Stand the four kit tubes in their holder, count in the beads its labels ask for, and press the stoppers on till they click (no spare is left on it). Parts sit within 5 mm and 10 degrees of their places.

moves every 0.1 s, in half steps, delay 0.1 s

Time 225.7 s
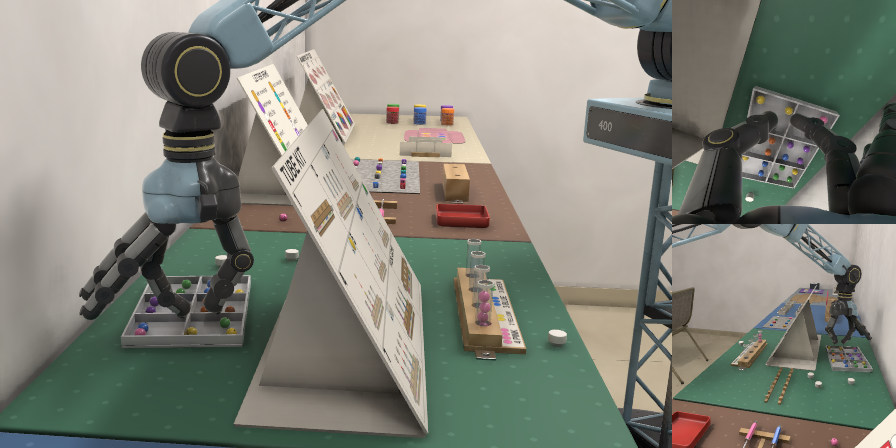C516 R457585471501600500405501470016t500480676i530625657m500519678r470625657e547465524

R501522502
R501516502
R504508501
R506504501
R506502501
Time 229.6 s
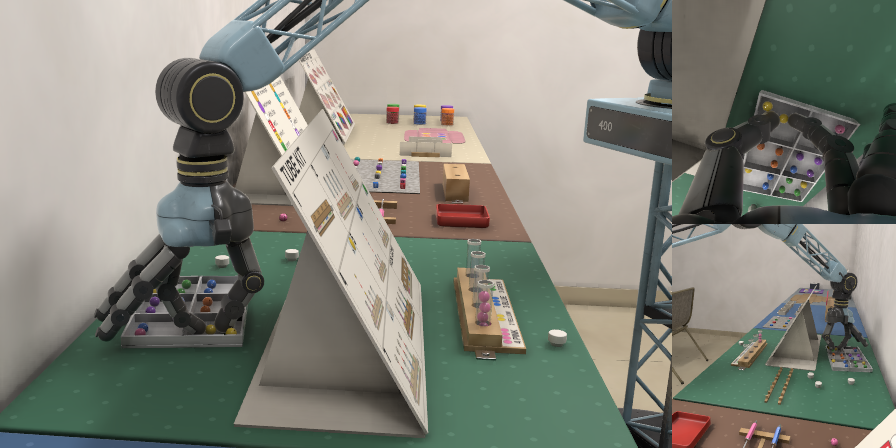C516 R460593473501600500405501470010t500482676i530625657m500516678r470625657e547466524

Rt500503499i500497503m500497499r500497503
Ri500494505r500495505
R500506500r500494505
Rr500497502
Ri500496503r500499501
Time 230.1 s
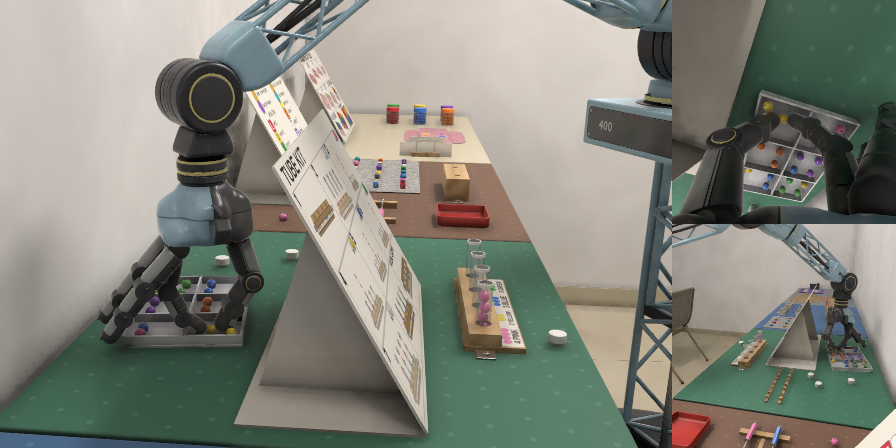C516 R460593473501600500405501470008t500483676i530620661m500515678r470620661e547466524

Rr500497502
hold
Rm500497499r500498501
Rr500499501
hold
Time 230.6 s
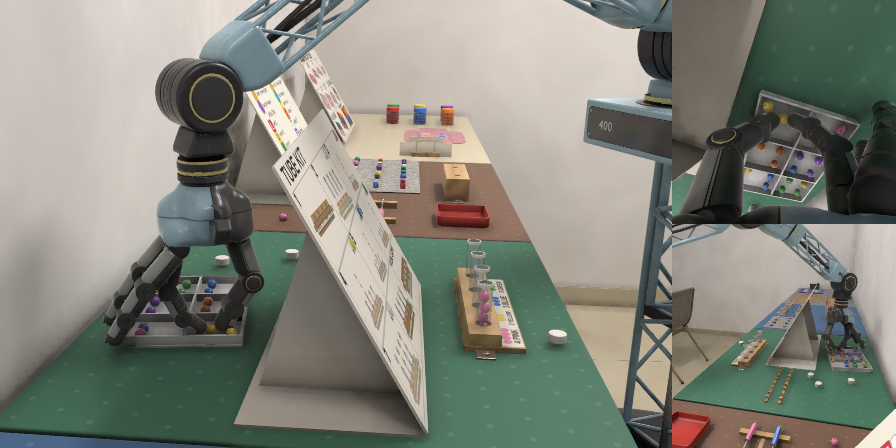C516 R461593473501600500405501470008t500483676i530616664m500515678r470616664e547466524

hold
R500504502
R500502502
R500500500
R500498500
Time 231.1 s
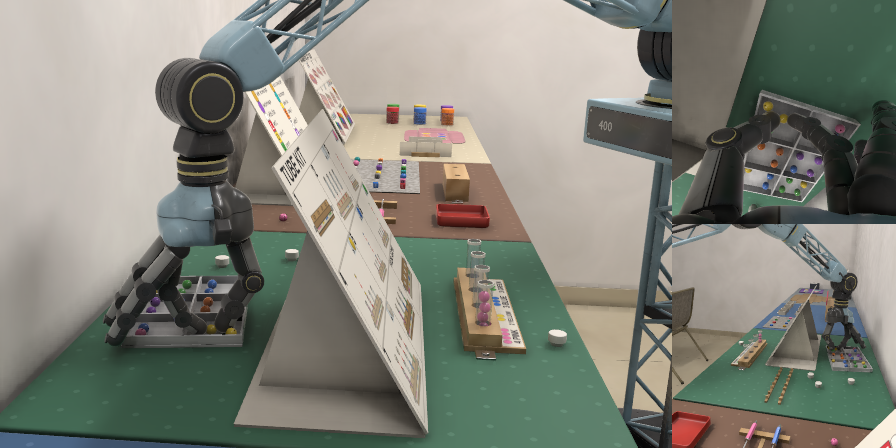C516 R461593473501600500405501470008t500483676i530616664m500515678r470616665e547466524

R500496500
R500492500
R500478500
R500460502500498500500
R500430508500496500500
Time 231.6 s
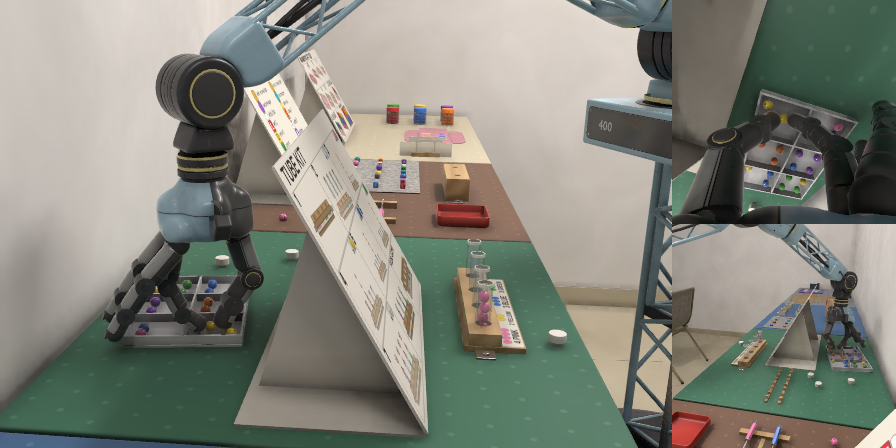C516 R460591473501600500405501470008t500483676i530616664m500515678r470615665e547464524

R501404513500492500500
R503384519500490500500
R506378526500488500500
R512376532500486498500
R521376532500484498500
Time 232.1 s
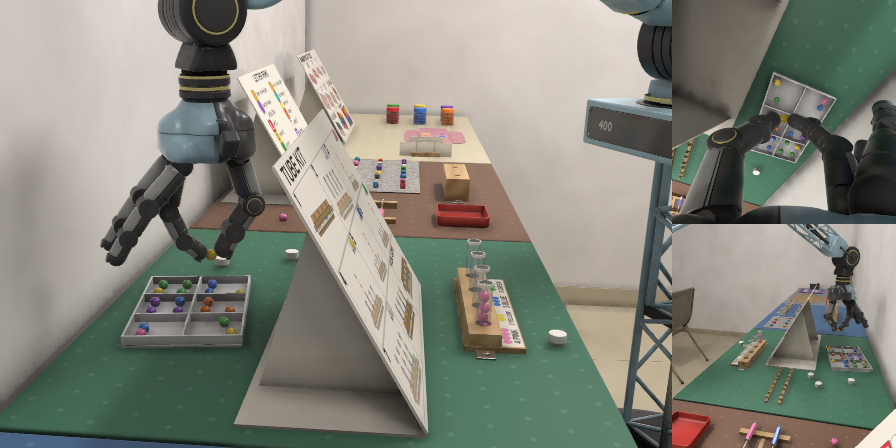C516 R461566477500600500407500463008t500483676i530616664m500515678r470615665e553448530

R531378531502482499500
R542380529502482499500
R555386527500482498500
R570394524500482498500
R586408518500482498500e572418541
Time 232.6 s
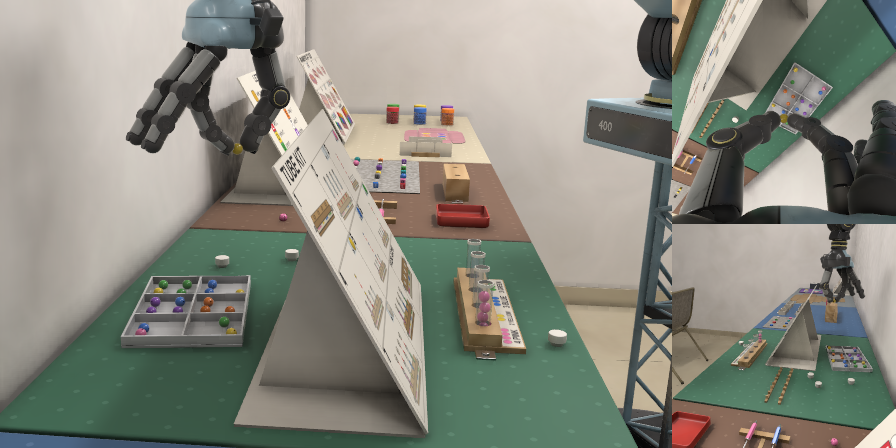C516 R469537484500600500413500450008t500483676i530616664m500515678r470615665e566426539

R602424514500482498500e579422539
R613448508500482498500e584428534
R623472503500484498500
R629500498502484499500
R627524497502484499500
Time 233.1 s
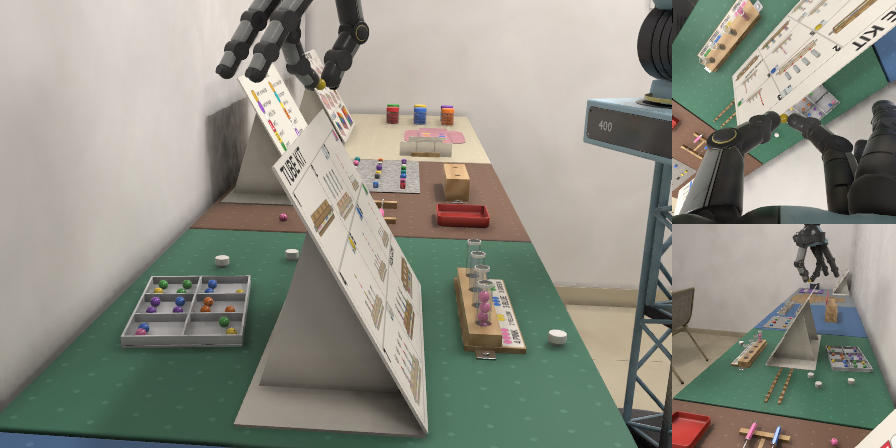C516 R498517488499600499424499435008t500483676i530616664m500515678r470615665e588406549

R621546496500486498500
R610562497500488498500
R599578499500492498500
R592590497500494498500
R581598498
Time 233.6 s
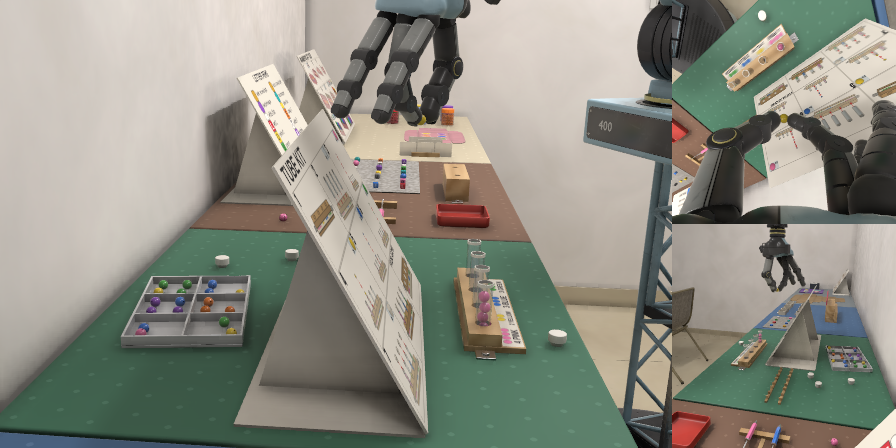C516 R528530487499600500432499427008t500483676i530616664m500515678r470615665e602398551

R572606502
R559612505
R547612504
R530600504
R520582503
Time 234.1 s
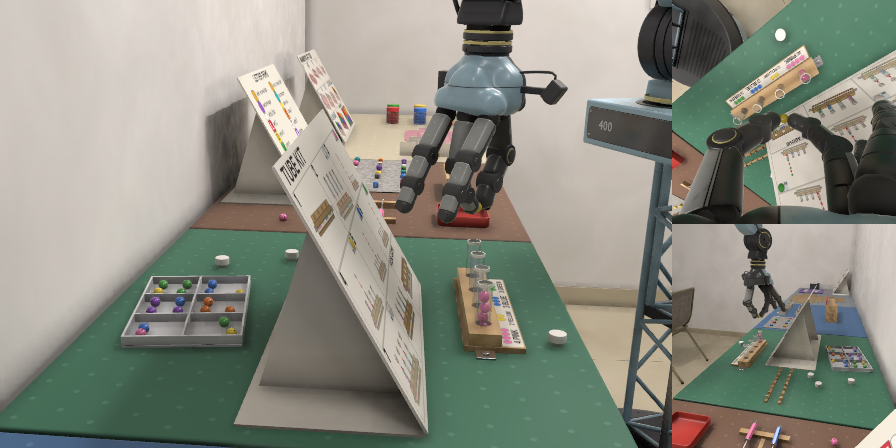C516 R546558487500600500433500426008t500483676i530616664m500515678r470615665e598402543

R510558502
R504536501
R500514500
hold
hold
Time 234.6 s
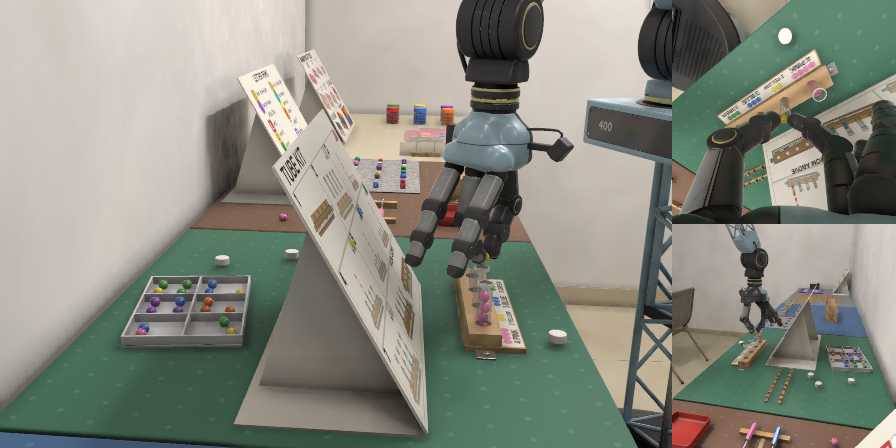C516 R548572487500600500433500426008t500483676i530616664m500515678r470615665e591408537

R500500500
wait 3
R498502500
R498506500
R498508501
R498508501t500502499
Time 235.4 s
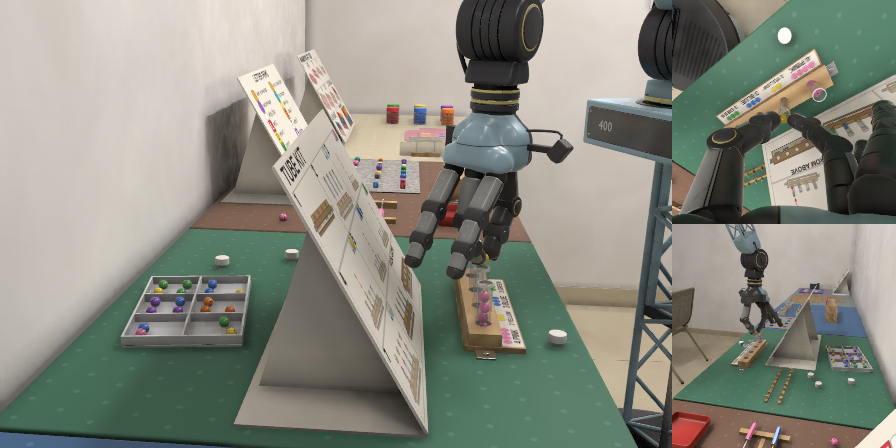C516 R548573487500600500433500426008t500483676i530616664m500515678r470615665e591408537

R500506500t500501500m500499500
R500506500t500499500m500501500
hold
Rt500499500m500501500
Rt500497500i500503498m500503500r500503498
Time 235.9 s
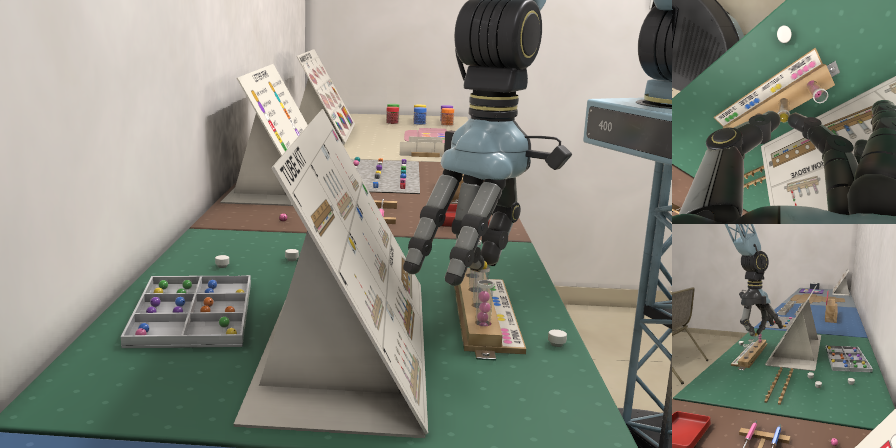C516 R548575487500600500433500426009t500483676i530616664m500515678r470615665e590409536

Rt500496500i500506496r500506495
Ri500506495r500507494
Ri500504496
Ri500504496r500505496
Rt500500499i500503497r500505496
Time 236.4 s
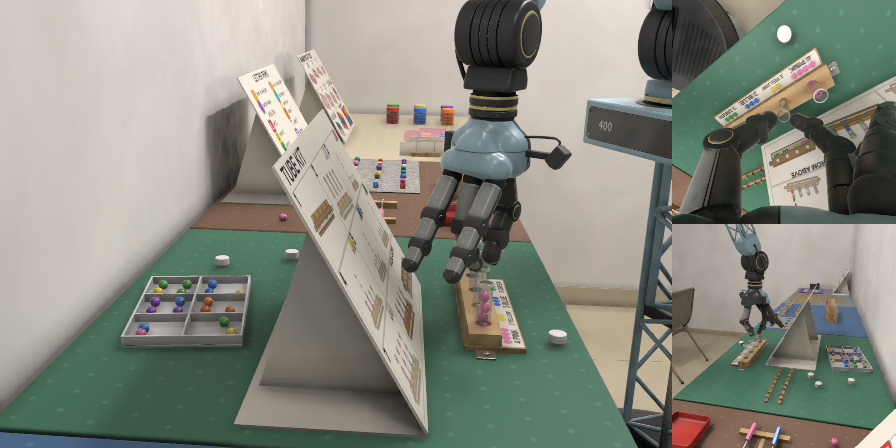C516 R548575487500600500433500426015t500479676i530620661m500518678r470619662e590409536

R500498500i500503497r500504496
R500484500i500503497
R500464500i500503497r500503497
R498434500i500503497r500503497
R492408498
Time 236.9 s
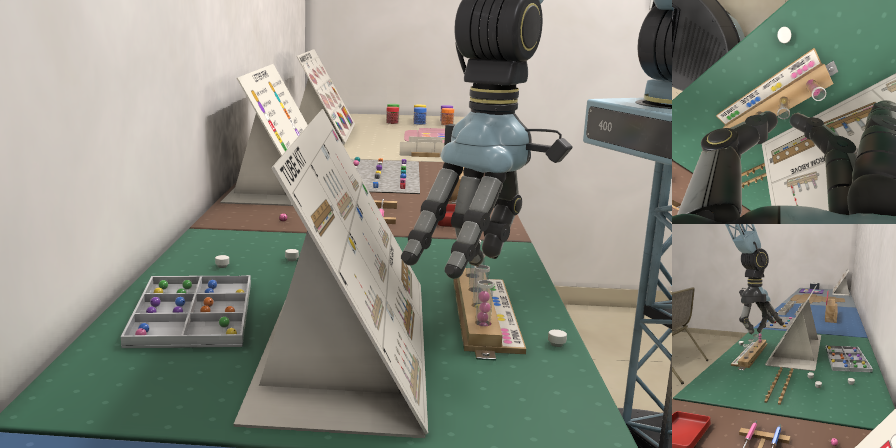C516 R548571487500600500433500426016t500479676i530617663m500518678r470621660e592407538

R482388497
R469382498i500506495
R455382499500508498500r500503497
R440388499500514498500
R424398499500522498500i500505496
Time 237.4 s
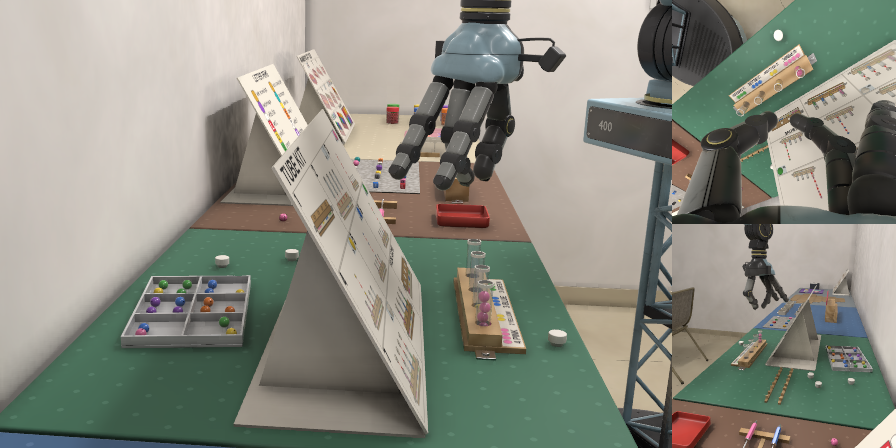C516 R542543487499600500431499427016t500479676i530617663m500518678r470620661e604398549

R411410502500528498500i500505496r500503497
R396426502500532498500i500505496
R387440504500534500500i500504496r500503497
R379456506502536500500r500503497
R374472507502538500500i500503497r500503497
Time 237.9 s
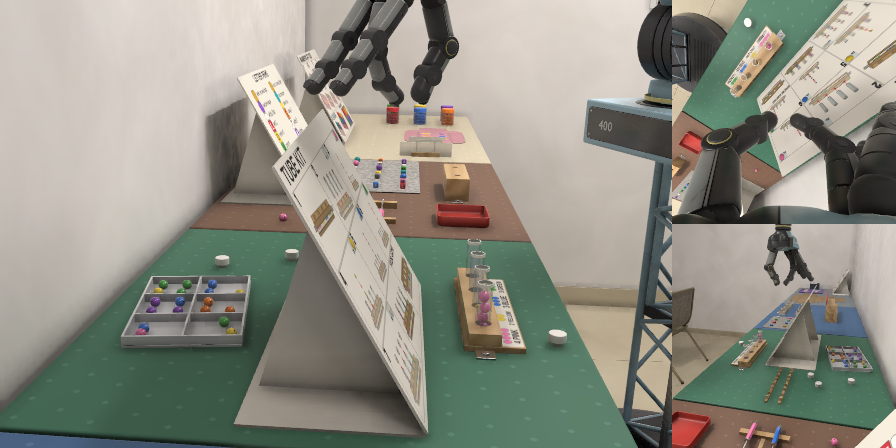C516 R518520487500600499416500446016t500479676i530623659m500518678r470618663e600399550

R370490506500540500500
R369506504500542500500r500505496
R372526500500542502500i500504496r500506495
R380546494500540502500
R392568487500540502500r500505496
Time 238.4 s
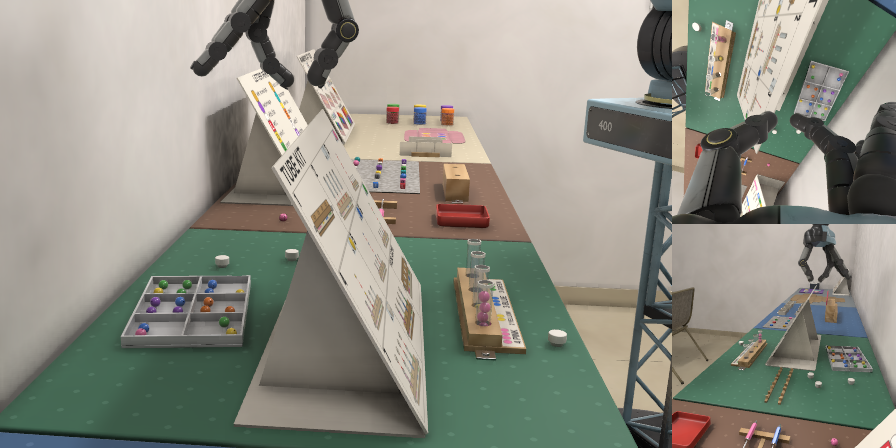C516 R485518489501600500402501480016t500479676i530622659m500518678r470618663e580413543

R406586480501540502500i500503497r500505496
R429604470501538502500r500505496
R452616463500536502500i500503497r500503497
R473622460499534504500
R490624460499532504500
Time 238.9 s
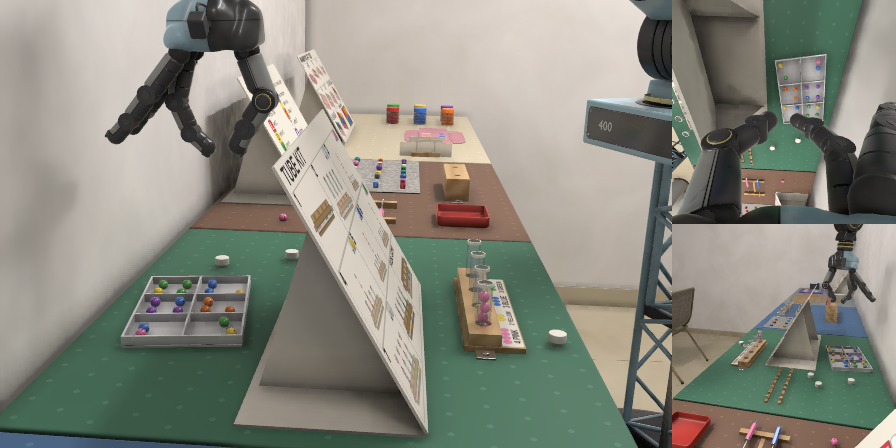C516 R463541483502600500401502515016t500479676i530621660m500518678r470623658e561436532

R504626462500528502500
R508626467500524502500i500503497
R511618474500514502500
R511604482
R507580489i500503497
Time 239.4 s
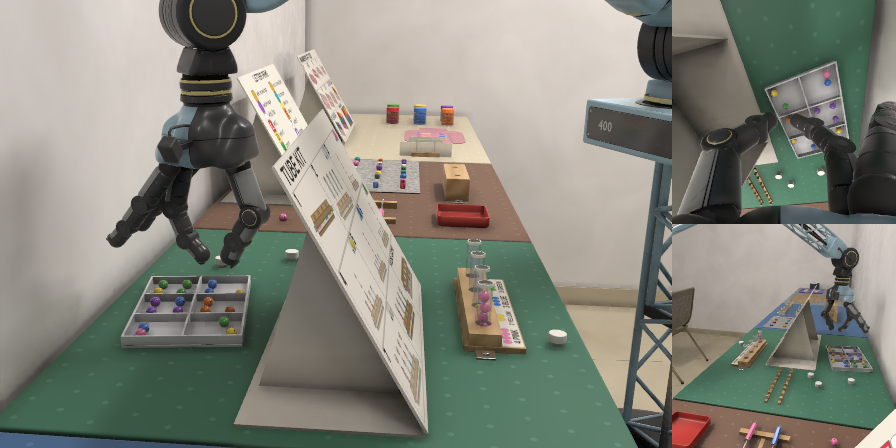C516 R463573474502600500407502537016t500479676i530620661m500518678r470624657e555453521

R503554495500500502500
R502524499i500503497
Ri500503497
Ri500503497
Ri500507494
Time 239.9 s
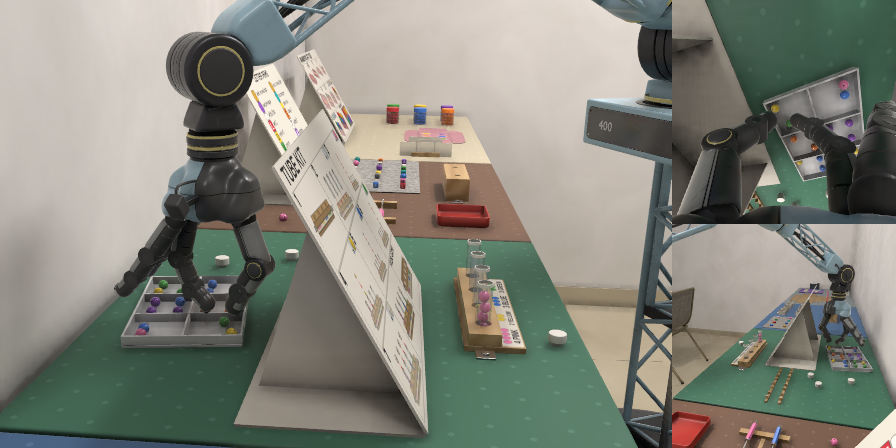C516 R464585472501600500407501537016t500479676i530618663m500518678r470624657e553459519

hold
Ri500508493
Ri500503497
hold
hold
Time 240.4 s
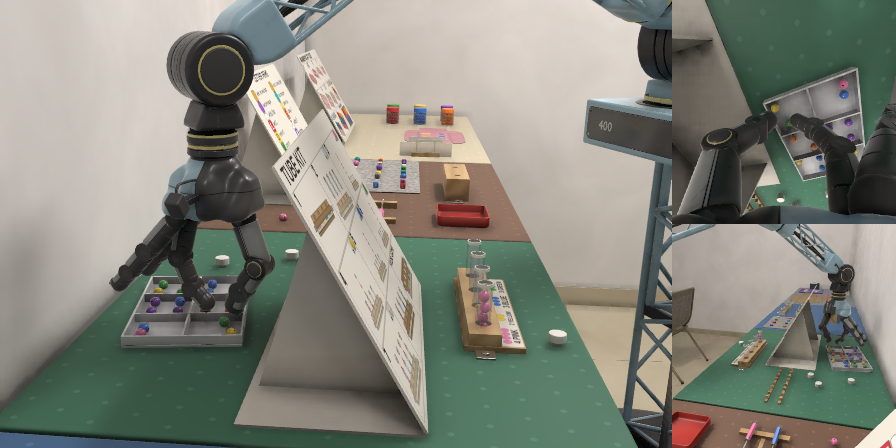C516 R464585472501600500407501537016t500479676i530625657m500518678r470624657e553459519

R500510500
R500522498
R500524498
R500516500
R498508501
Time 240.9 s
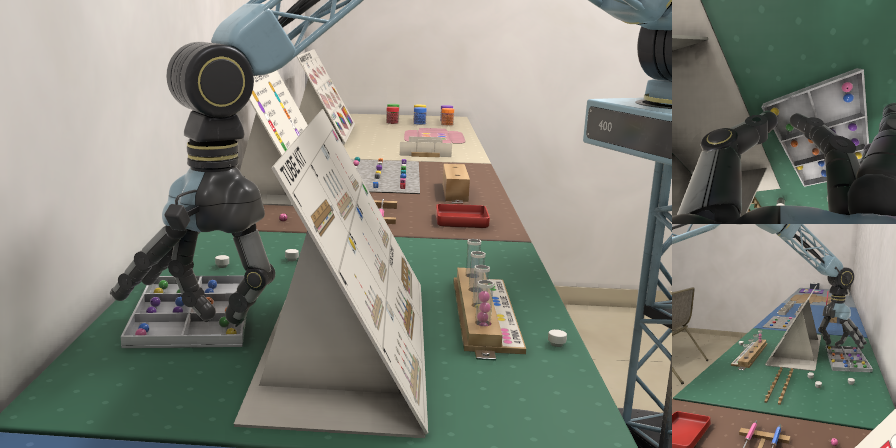C516 R464588472501600500407501537016t500479676i530625657m500518678r470624657e552461519

R495506503
R493504502
R495502503
R495500503
R495500503
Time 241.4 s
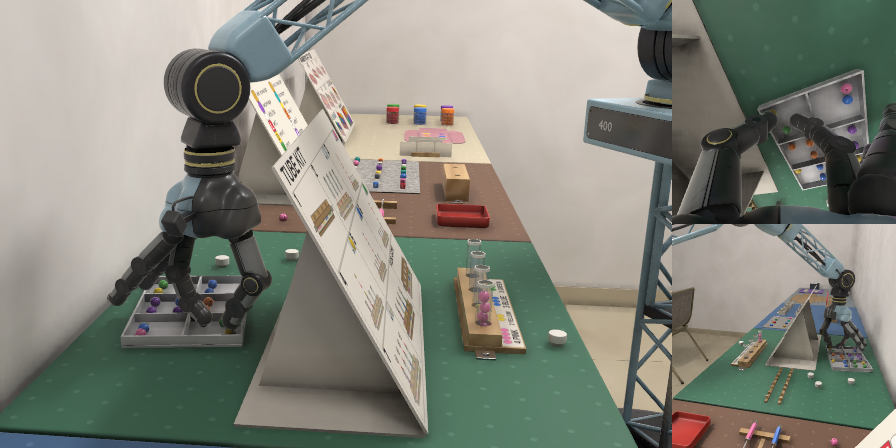C516 R463590473501600500407501537016t500479676i530625657m500518678r470624657e551462519

R493500504
R493500502
R493500502
R493500502
R493500502
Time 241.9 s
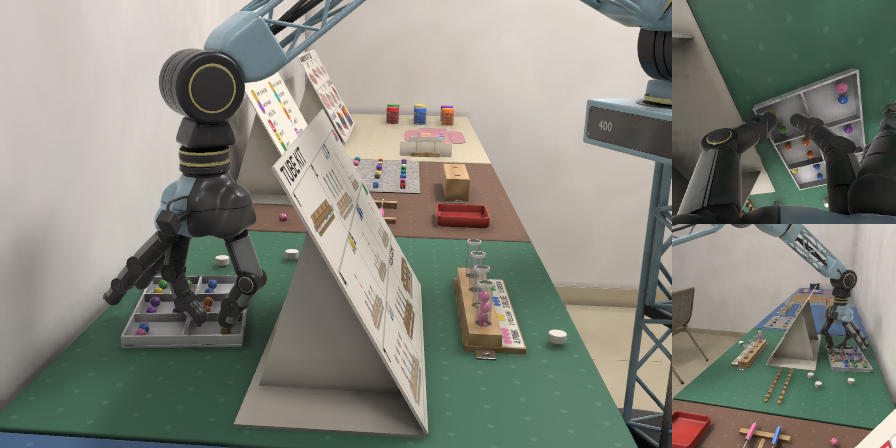C516 R461590473501600500407501537016t500479676i530625657m500518678r470624657e550464519

R495500503t500501501
R495500503
R493500504
R493502504
R493502502
